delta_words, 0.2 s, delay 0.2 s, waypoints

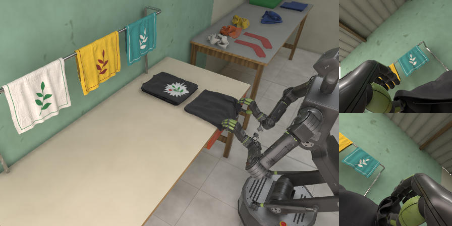R 501 1132 1482, -83 18 53, -15 -98 10, 29, tips 15 25 124, 21 69 125, 4 69 125, -12 70 122, -28 72 109. L 375 1138 1290, -83 17 53, 14 98 -10, 30, tips 15 -24 125, 21 -69 125, 4 -69 125, -12 -70 122, -28 -72 109. Base. Camera 1968, 2 63 77, 100 -3 0

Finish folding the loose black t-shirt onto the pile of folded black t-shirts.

R right 12 down 1 away 18 tipaway 0t500500500i500499500m500499500r500500500l500500500 L right 1 open 1t500500500i500500500m500500500r500500500l500500500 B500500500
